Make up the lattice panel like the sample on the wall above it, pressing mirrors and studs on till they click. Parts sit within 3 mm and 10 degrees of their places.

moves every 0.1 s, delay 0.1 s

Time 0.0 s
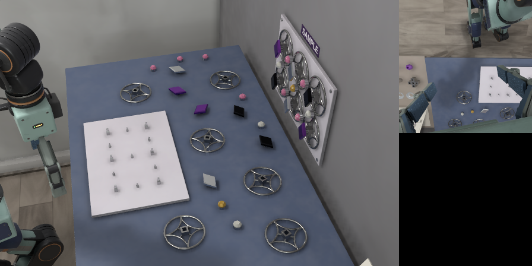C542 R423682427501600500452500588138e341624457

hold
R500498500
R500494500e500494500
R500488500e500487500
R500483500e500481500
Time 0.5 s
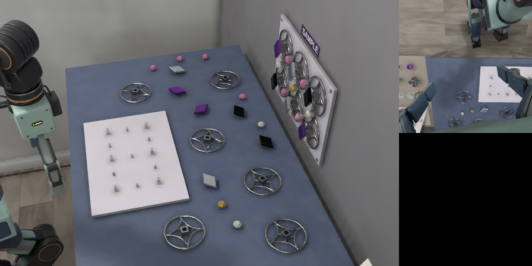C542 R423679427501600500452500588138e341621457

R500478500e500479500
R500474500e501479500
R500476500e501479500
R500477500e501479500
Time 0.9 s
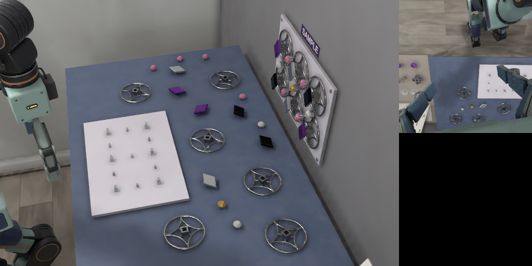C542 R423669427501600500452500588138e341612457

R500479500e500480500
R500480500e500480500
R500480500e500479500
R500480500e500479500
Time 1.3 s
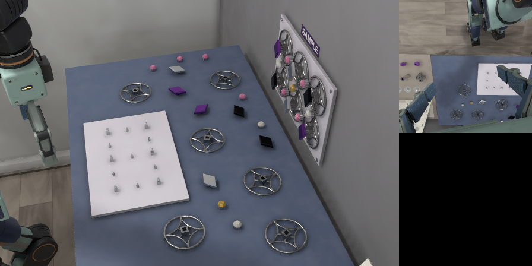C542 R423660427501600500452500588138e341603457

R500479500e500479500
R500479500e500479500
R500480500e500479500
R500482500e500480500
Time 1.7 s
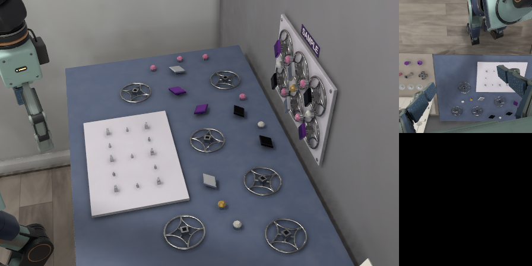C542 R423651427501600500452500588138e341594457

R500480500e500479500
R500479500e500479500
R500478500e500479500
R500481500e500480500
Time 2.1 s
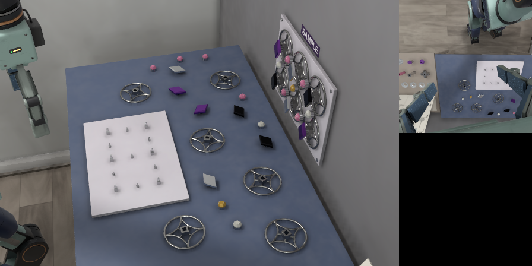C542 R423642427501600500452500588138e341585457

R500485500e499480500
R500491500e499485500
hold
hold
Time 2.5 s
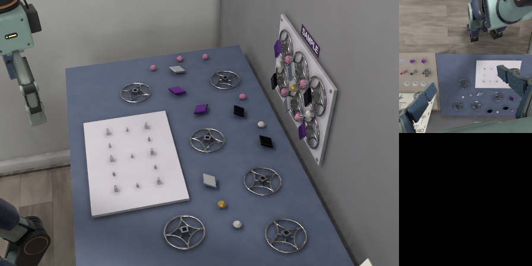C542 R423638427501600500452500588138e341579457

hold
hold
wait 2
Re498500495
Re497501490
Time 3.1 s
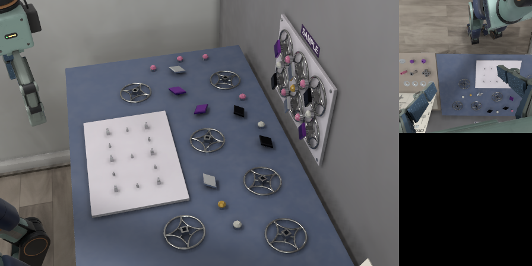C542 R423638427501600500452500588138e340579456

Re496502488
Re497502488
R500499500
hold
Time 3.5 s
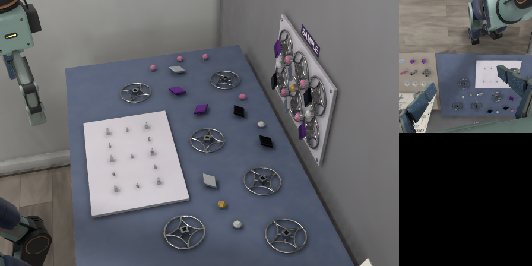C542 R423638427501600500452500588138e339580452

hold
hold
B504503492
B514509477
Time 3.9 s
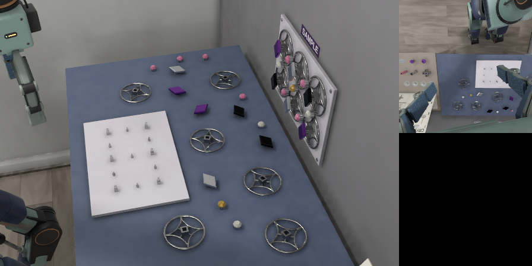C542 R423637427501600500453500588138e339580452

B525516459
B533522446
B538524438
B537523440
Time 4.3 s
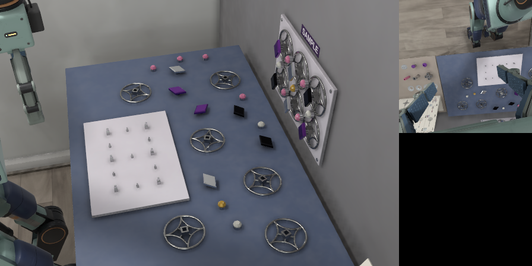C542 R424637430501600500466500594138e346580466

B533521446
B524516460
B513509477
hold
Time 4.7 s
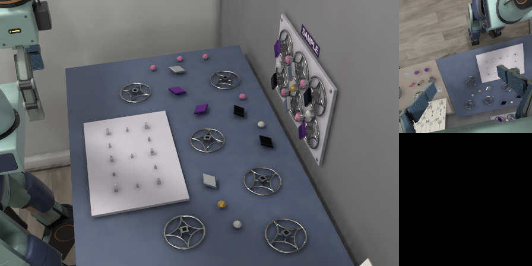C542 R426637432501600500478500598138e353580478

hold
hold
hold
hold
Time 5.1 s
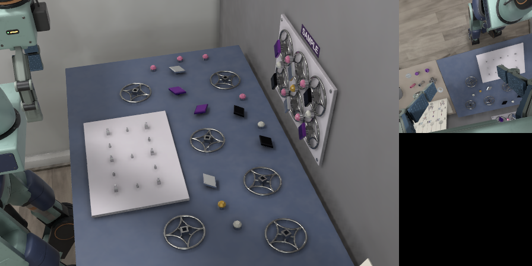C542 R426637431501600500478500598138e352580477

hold
R508512501500500500460
R518525503500500500460
R528538505500500500460
R533546506500500500460
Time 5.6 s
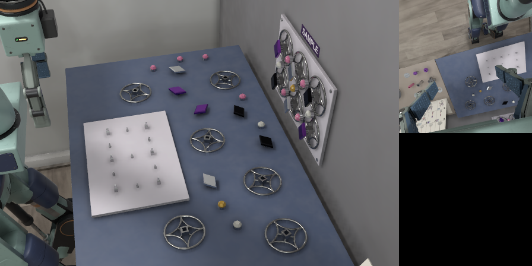C542 R431644432501600500478500598122e359579479

R536551506500500500460
R536551506500500499460
R536551506499500499460
R536551506499499499461
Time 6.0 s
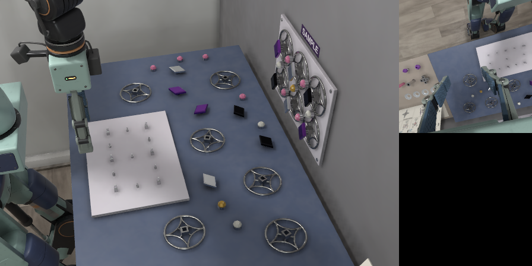C542 R447666435500600501478499598064e380579484

R537550506
R537551506500500499500
R536551506
R536551506
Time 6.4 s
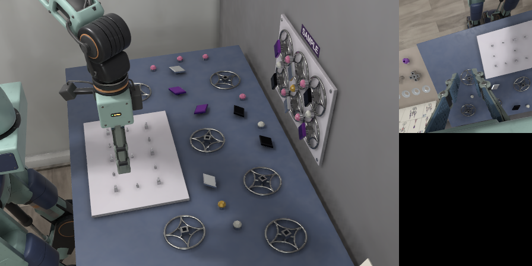C542 R462688437500600500478500597033e403585489

R537551506
R537551506e547529503
R535552506
R533554506
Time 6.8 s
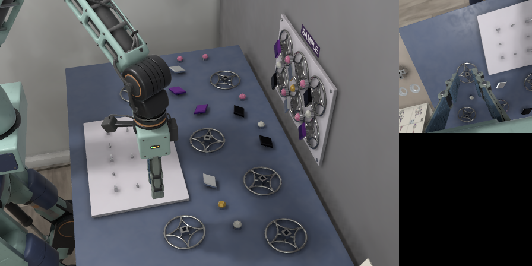C542 R478710440499600500477500597033e424598490

R526556505
R519557504500499499500
R511546502
R505530501
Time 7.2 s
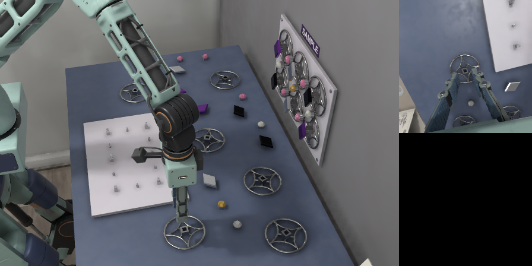C542 R488734441499600500477500597033e438611487

R502514501
hold
R500500500
hold
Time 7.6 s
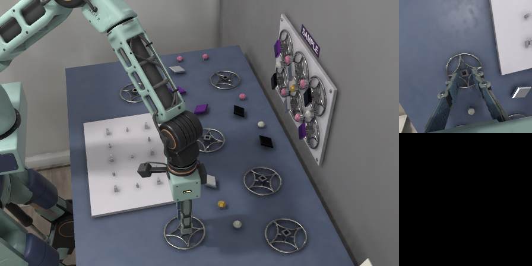C542 R489739441500600500477500597033e439613486

R500500500
R500503499
R500506497500501499500
R500510497e505506500
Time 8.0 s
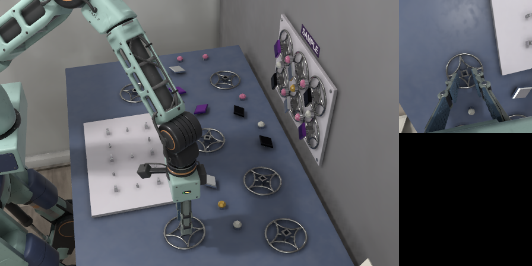C542 R489741441501600500477500597033e440613485

R499512499
R500510501
R500505500
R500502500
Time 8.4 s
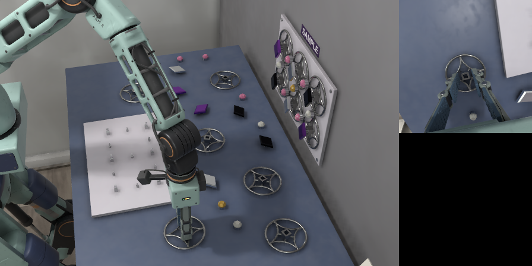C542 R489745441501600500477500597033e441615485

hold
hold
R500500500500500500482
hold
hold
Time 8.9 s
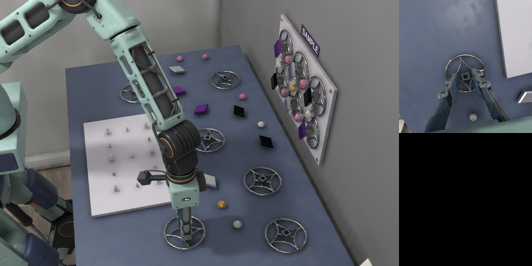C542 R489745441501600500477500597026e441615485

hold
hold
hold
R500491500500500500495
R499481500
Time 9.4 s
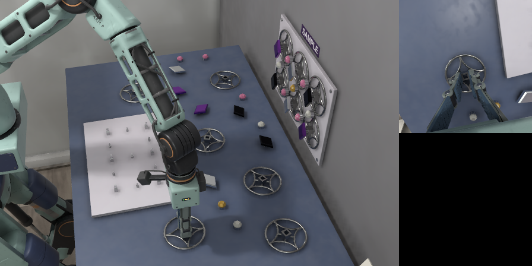C542 R489745441501600500477500597018e441615486

R494470504
R487465509
R475469517
R464480525500499501500
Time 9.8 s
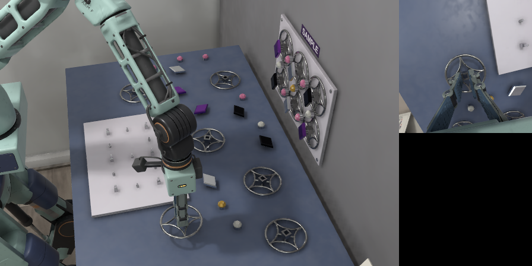C542 R485731443502600500477501597017e432604490

R459491529
R456497530
R456500530
R456500530e471482512
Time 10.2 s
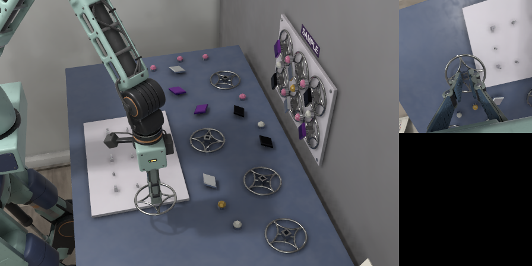C542 R466728456502600500477501597017e418593495

R456501530
R457504529
R465510523
R476515516
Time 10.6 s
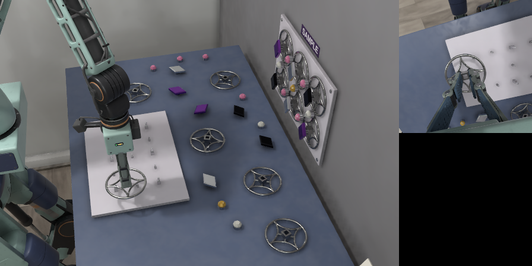C542 R448730469502600500477501597017e407587498

R489515508
R497511503
hold
R500501500
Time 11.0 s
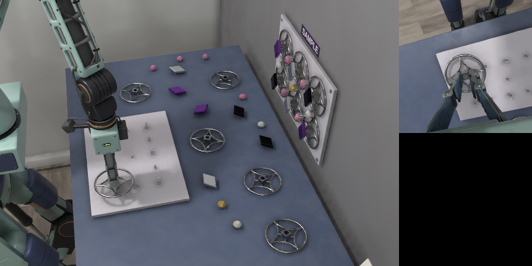C542 R443735472501600500477500597017e409588498

R500500500
hold
hold
R500502500
R501504501
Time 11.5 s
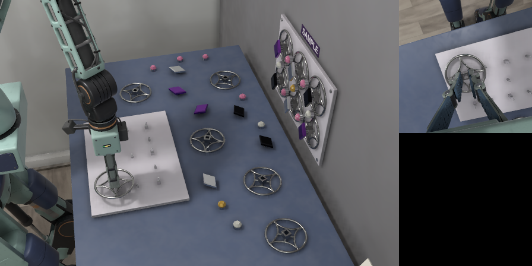C542 R443735472501600500477500597017e410589497

R501505501
R500506500
R500506500
R500506500
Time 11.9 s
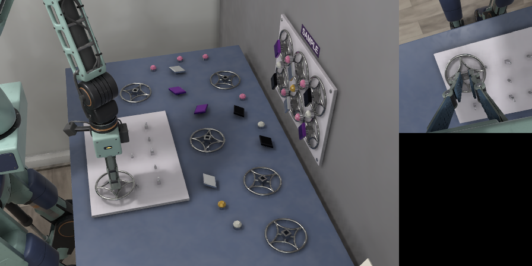C542 R444738472501600500477500597017e412590497

R500505500
R500505500
R500505500
R500505500
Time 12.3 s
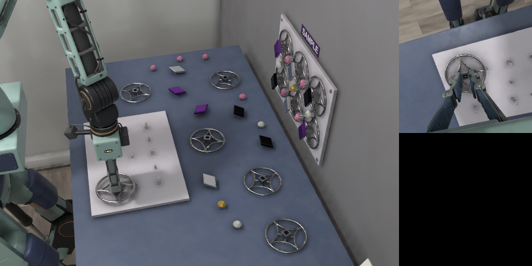C542 R444740472501600500477500597017e415591496

R500504500
R500503500
R500502500
hold
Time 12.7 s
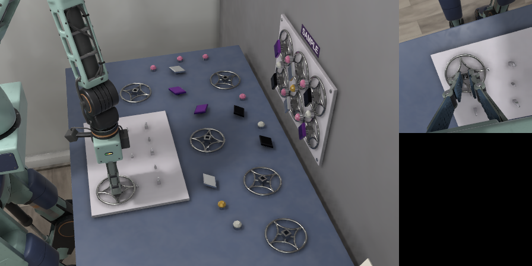C542 R444742472501600500477500597017e416592495

hold
R500500500500500500511
hold
hold
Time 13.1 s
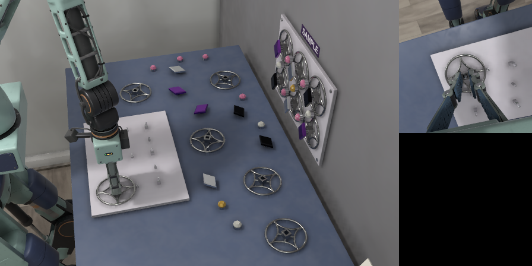C542 R444742472501600500477500597021e416592495

hold
R500498500
R500488500
R505478498500500499505
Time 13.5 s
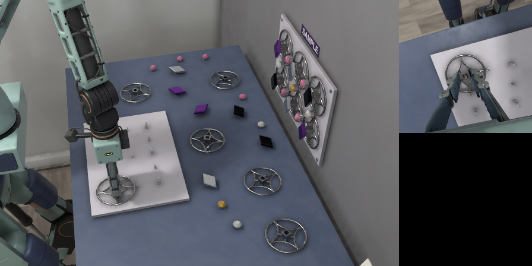C542 R444741472501600500477500597028e414591496

R521477493501498498500
R539483487501497498500e504503502
R553492482501496497500e520511499
R559497481501495496500
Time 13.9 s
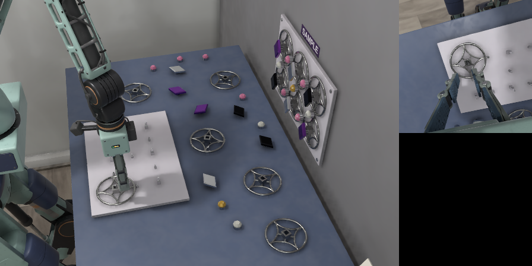C542 R455733468504600501474500597034e414591496

R562500480502495495500
R561500480502495495500
R561500480502496495500
R562500480502496495500
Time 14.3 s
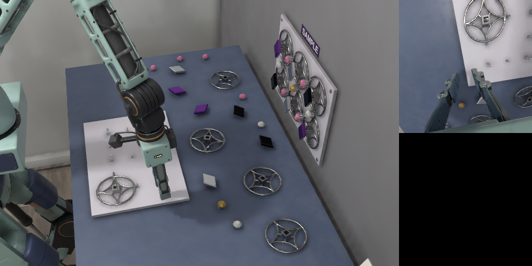C542 R481732459509599504467499594034e428600491

R562501480501495495500e528528486
R561500480501495494500e527530485
R562500480502496494500e526532482
R563500479502496494500
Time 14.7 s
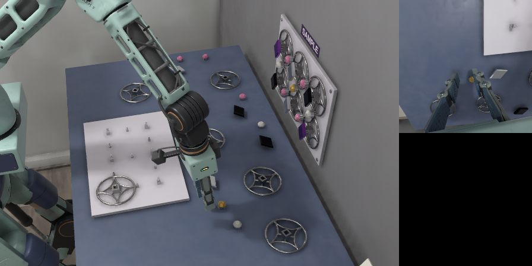C542 R508732451515599507460499592034e440614484

R561501479502495495500
R560501480501495495500
R555504482501496494500
R551507484502497494500
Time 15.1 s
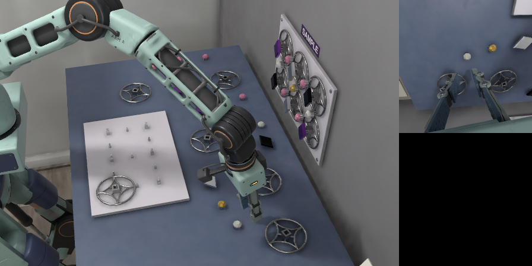C542 R534732442520597511453500588034e450633473

R539511487502498495500
R524516491501498496500
R513515496
R506508499
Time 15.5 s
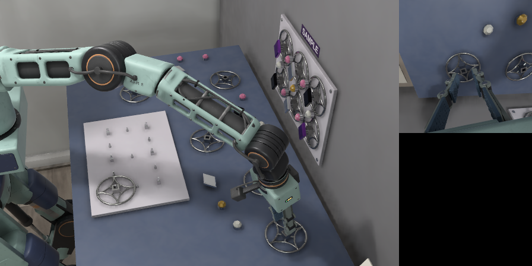C542 R547737437523596513450500586034e454651464

R502502500
R501499500500500499500
hold
R500500500
